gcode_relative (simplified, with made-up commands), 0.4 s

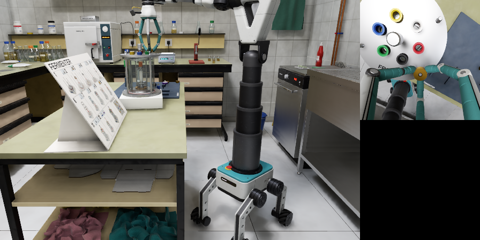R 460 -289 1084, 0 0 -100, -63 -78 0, 21, tips 0 -16 198, 15 9 199, -15 10 198. Base. Camera 1223 870 1157, -61 -74 -30, -77 64 0

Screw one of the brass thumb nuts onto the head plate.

G91 G1 X-0.4 Y-1.0 Z-0.1 A0.1 B0.1 C-47.2 S7.0
